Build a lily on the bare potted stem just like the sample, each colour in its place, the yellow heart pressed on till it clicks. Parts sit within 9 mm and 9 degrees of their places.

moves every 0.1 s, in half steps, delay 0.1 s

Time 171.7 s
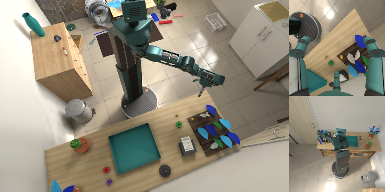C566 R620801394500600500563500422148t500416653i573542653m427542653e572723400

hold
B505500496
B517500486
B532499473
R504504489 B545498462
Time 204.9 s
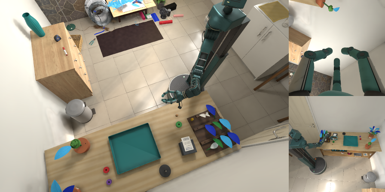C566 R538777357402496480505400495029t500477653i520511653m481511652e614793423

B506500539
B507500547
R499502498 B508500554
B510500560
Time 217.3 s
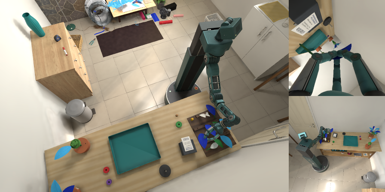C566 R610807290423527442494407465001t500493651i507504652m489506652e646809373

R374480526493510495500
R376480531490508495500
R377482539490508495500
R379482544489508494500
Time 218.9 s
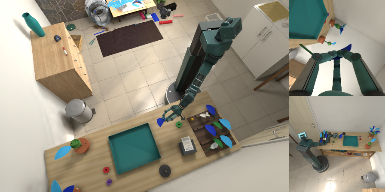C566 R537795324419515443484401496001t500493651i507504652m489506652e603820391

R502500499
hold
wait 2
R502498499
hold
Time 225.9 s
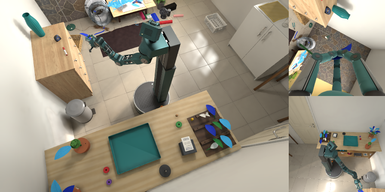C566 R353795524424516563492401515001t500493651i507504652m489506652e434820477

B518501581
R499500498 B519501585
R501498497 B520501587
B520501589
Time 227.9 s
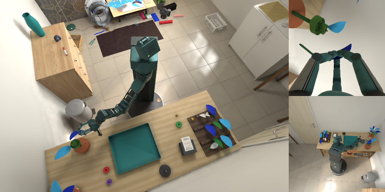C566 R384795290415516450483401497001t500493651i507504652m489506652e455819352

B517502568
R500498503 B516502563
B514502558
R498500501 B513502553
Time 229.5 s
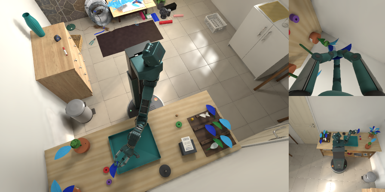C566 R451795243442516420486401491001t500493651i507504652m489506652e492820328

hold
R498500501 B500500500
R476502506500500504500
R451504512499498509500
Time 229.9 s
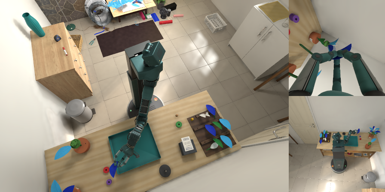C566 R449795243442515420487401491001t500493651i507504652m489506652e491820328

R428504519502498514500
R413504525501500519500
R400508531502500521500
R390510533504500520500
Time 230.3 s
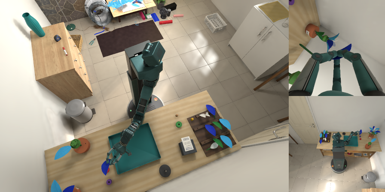C566 R431796248441508420500401490001t500493651i507504652m489506652e483823333

R386504533507498521500
R384502529507496521500
R383500527506496519500
R386498528507496517500
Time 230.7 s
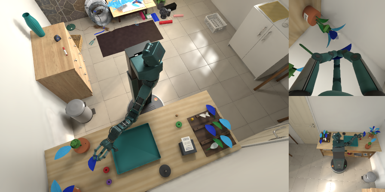C566 R406797254442503418515402486001t500493651i507504652m489506652e470821339

R394498531508496514500
R401498533505498513500
R412498533505498511500
R421498535504498509500
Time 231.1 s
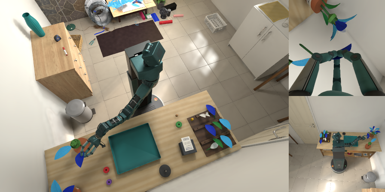C566 R384796261444502417525405482001t500493651i507504652m489506652e459816344

R434500534503498507500
R445502529503500507500
R463510520
R479518513502500504500
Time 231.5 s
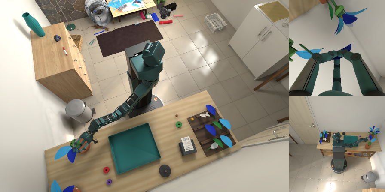C566 R372797267445501417529407480001t500493651i507504652m489506652e453814348

R492514506
hold
hold
E499500
E486501
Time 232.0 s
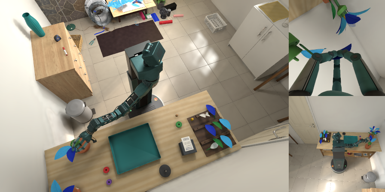C566 R371799268445500417530407480001t500493651i507504652m489506652e453814349

E461503
E428505
E397507
E371508
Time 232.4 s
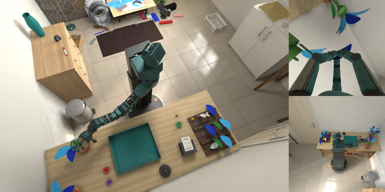C566 R371799268445500417530407480001t500493651i507504652m489506652e453814349

E353509
E346510
E348510
E361509
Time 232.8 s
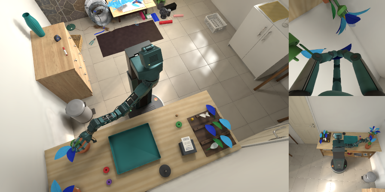C566 R371799268445500417530407480001t500493651i507504652m489506652e453814349

Ri490494493 E384507
Rt500506496 E415505
E449503
Rt500505497i491495494
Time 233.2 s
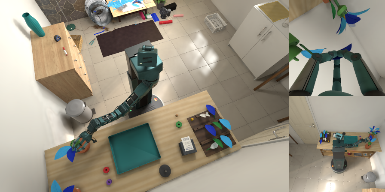C566 R371799268445500417530407480001t500493651i507504652m489506652e453814349

Rt500505497
hold
hold
hold
hold
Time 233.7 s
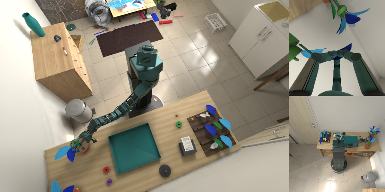C566 R371799268445500417530407480002t500493651i507504652m489506652e453814349

R500502502498506502500
R500504502496508503500i490494494
R500506502498506502500t500506497
R500506502
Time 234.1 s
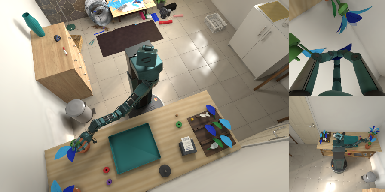C566 R371800268442498419531407480002t500493651i507504652m489506652e454816349

R500508500
R498508500m511494494
R498510500t500507497i489494493
R500510502
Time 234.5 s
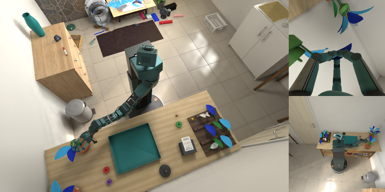C566 R371801268441498419531407479001t500493651i507504652m489506652e455817349

hold
Ri490494494
hold
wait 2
R500504500
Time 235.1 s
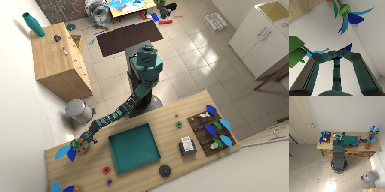C566 R371802268441498419531407479001t500493651i507504652m489506652e455817349

R500510500498500500500
R500514500
R500514500
R500512500
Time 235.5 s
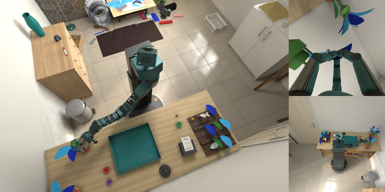C566 R371805268441498419531407480001t500493651i507504652m489506652e455818350

R500510500
R502506500
hold
R500500500
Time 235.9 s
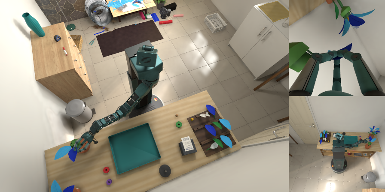C566 R371806268441498419531407480001t500493651i507504652m489506652e456819350

hold
Rt500505498i492495496m509495496
Rt500502500i497498499m503498499
Rt500499500i501500500m499500500
hold
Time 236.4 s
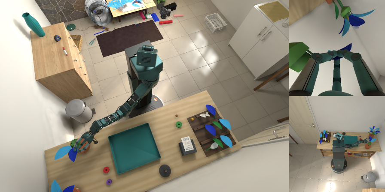C566 R371806268441498419531407480003t500493652i507504652m489507653e456819350

Rt500498499i502501499m499501499
Rt500497499i502501499m498501499
Rt500493500i506503500m495503499
Rt500488501i510506501m491505500
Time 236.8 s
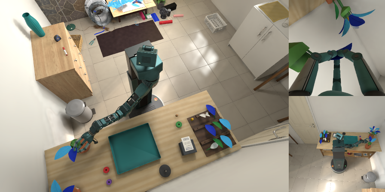C566 R371806268441498419531407480007t500490651i509505651m487508652e456819350

Rm494504500
Rt500493501m497502500
Ri503502500
hold
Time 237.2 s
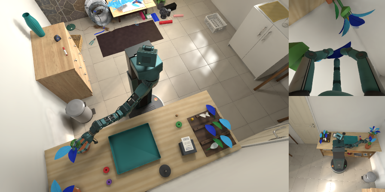C566 R371806268441498419531407480027t500479652i518511652m480511652e456819350

R503500504t500499500
R513500516
R527500530
R545502527500496500500
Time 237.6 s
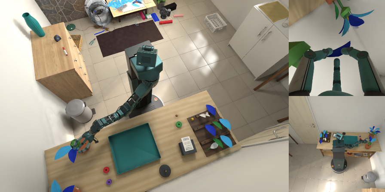C566 R374806271441498419531407480028t500478652i519511652m480511652e457823352

R561504514498492498500
R581506486498486498500
R597508463498482498500
R610510453498480500500
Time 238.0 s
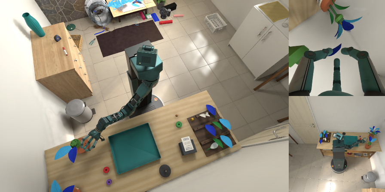C566 R390808270449497414532406484028t500478652i519511652m480511652e465830354

R614510454498478500500
R617508460498478498500
R618506464498478498500
R621506469498476498500
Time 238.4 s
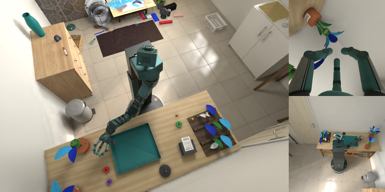C566 R416809261463496407533406491028t500478652i519511652m480511652e475836353

R621506473498476498500
R620508480500476498500
R621506485500476498500
R622506491498476498500
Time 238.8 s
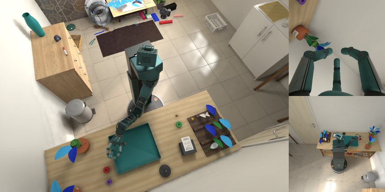C566 R443811256479496402533406497028t500478652i519511652m480511652e485841353

R623506493498476498500
R623506497499474496500
R622506500501474496500
R620508504501474496500
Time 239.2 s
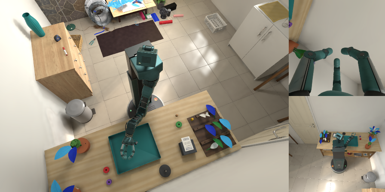C566 R470812255497496400530405503028t500478652i519511652m480511652e494845356

R623510505501472494500
R623508509501472492500
R622510512503472491500
R620510514505472493500
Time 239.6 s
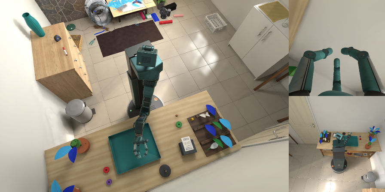C566 R497814257517497401524403507028t500478652i519511652m480511652e501848359

R620512514505470491500
R621512518507470491500
R619512520507470491500
R618514525509470490500
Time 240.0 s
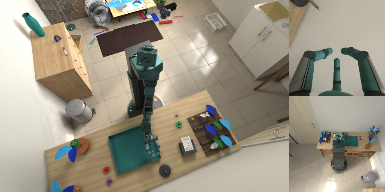C566 R523817261537499407516402507028t500478652i519511652m480511652e508849360

R618514527510470488500
R618514527512470488500
R617516529512470490500
R615516531514470489500
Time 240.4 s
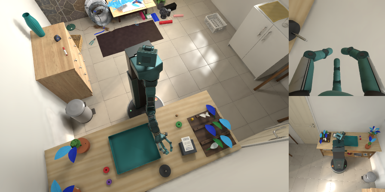C566 R549820267556502417507400501028t500478652i519511652m480511652e514849360

R612518536516470489500
R610516540517470491500
R609518546517470491500
R608518553519470491500
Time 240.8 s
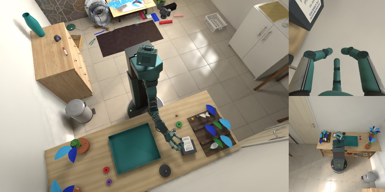C566 R574824277573507432500401490028t500478652i519511652m480511652e520848360

R607520557519470493500
R602520564517470493500
R599522568517472495500
R594526573517472495500
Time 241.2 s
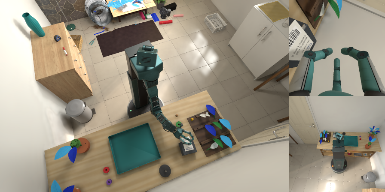C566 R597829291586511450499403476028t500478652i519511652m480511652e526848361

R588528576517472495500
R576536574515476495500
R565540570513480496500
R551546562510484496500
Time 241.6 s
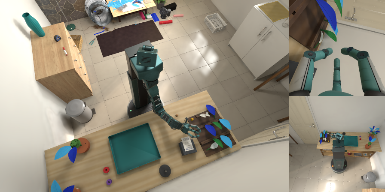C566 R614836307594513467500406465028t500478652i519511652m480511652e530849366

R539548552506490497500
R531544541504492497500
R528538532502494498500
R529526515
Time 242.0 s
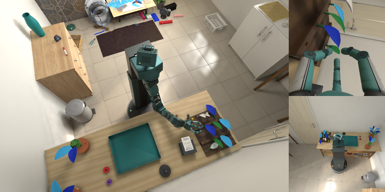C566 R622846317596511474501407462028t500478652i519511652m480511652e530851372

R529514503
R520502497
hold
hold
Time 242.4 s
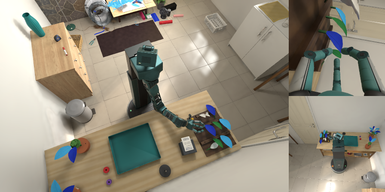C566 R626847317596511474501407462028t500478652i519511652m480511652e531851371

hold
R500500500
R502500500t500502500i498499500m502499500
R513504496i498499499m502499499
R525506492502500498500t500505498i494496497m506496497
R533506490t500499500i501500500m500500501
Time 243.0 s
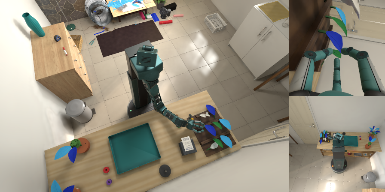C566 R628848316596511474500407462025t500479652i518510652m482511652e533850370

R535504492t500502499i497498499m503498499
R529502493t500499501i502501502m498501502
R523502494i499500500m501499499
R515502495t500504499i496498498m505497498
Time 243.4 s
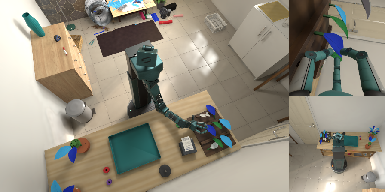C566 R635849315596510474500408461022t500481652i516509652m483510652e537848368

R510502496t500500501i499500500m501500500
Rt500503499i496498499m504498499
R502500500t500499500i502501501m498501501
Rt500499500i502501501m498501501
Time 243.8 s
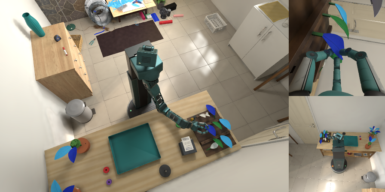C566 R637849314596511474500408461017t500482651i514508651m486508651e538847367

Rt500498501i503502502m497502502
hold
hold
hold
R498500500
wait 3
Rt500505500i495497500m505497500
hold
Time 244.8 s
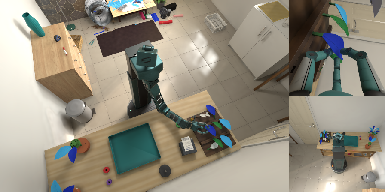C566 R636849314596511474500408461021t500481652i516509653m484509653e538847367

Rt500505500i495497500
Rt500505500i495497500m505497500
Rt500505500i495497500m505497500
Rt500505500i499499499m505497499
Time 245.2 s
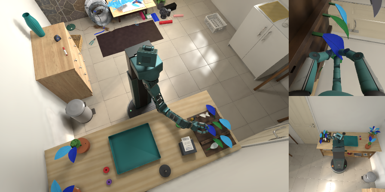C566 R636849314596511474500408461008t500488652i511507654m489506653e538847367

Rt500505500m506496499
R500500500t500505500m506496499
Rt500501499i497498498m503498498
Rt500503498i492495497m506497496
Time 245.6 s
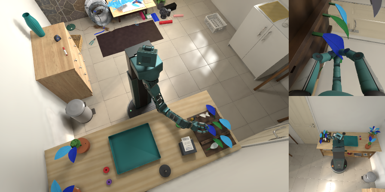C566 R636849314596511474500408461004t500492653i512507653m493504654e538847367

Rt500506496i488493494m509495493
Rt500508496i487492493m511493493
R500496500
R500488500t500507496
R500478498
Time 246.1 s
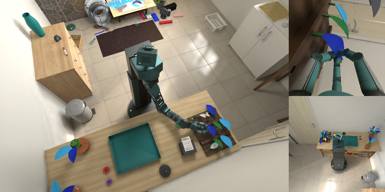C566 R636849314596511474500408461002t500493652i511506653m493504652e538847367

R502470498
R502466498m510494494
R500464498
R500474498
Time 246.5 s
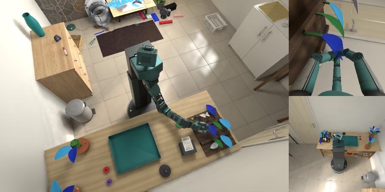C566 R637842314596511474500408461002t500493652i511506653m493504652e540846365

hold
R500496500
hold
R500500500
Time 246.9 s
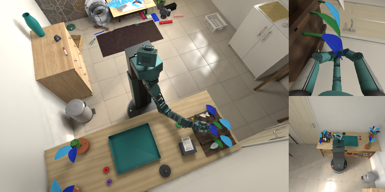C566 R636839314596511474500408461002t500493652i511506653m493504652e540845365

R492494487498502498500
R474480468498506498500
R456466447497508496500
R442458431495512495500
